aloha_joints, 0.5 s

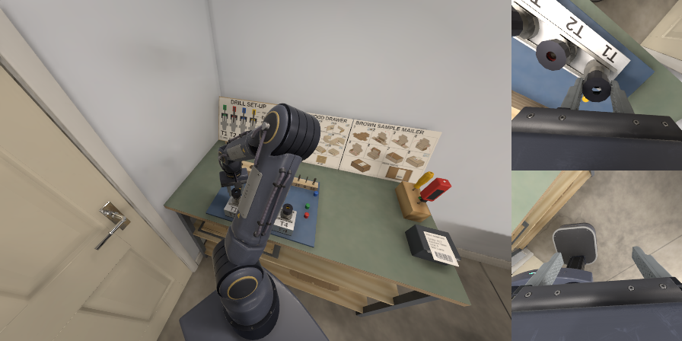R joints 9 4 14 94 -21 85 8, 391 -278 1197, 0 0 -100, 0 -100 0, 110. L joints -15 33 -93 115 36 51 153, 229 495 994, 0 0 -100, -91 41 0, 41. Torso joints 581. Base. Head 54 45. Camera 20 66 1597, 42 57 -71, 80 -59 0
[-0.265, 0.570, -1.631, 2.014, 0.628, 0.885, 2.672, 0.37, 0.149, 0.065, 0.242, 1.636, -0.364, 1.483, 0.133, 1.00, 0.581, 0.000, 0.000, 0.000, 0.934, 0.784]

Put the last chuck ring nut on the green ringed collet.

[-0.210, 0.576, -1.569, 2.025, 0.655, 0.846, 2.652, 0.28, 0.149, 0.065, 0.242, 1.636, -0.364, 1.483, 0.133, 1.00, 0.581, 0.000, 0.000, 0.000, 0.932, 0.783]
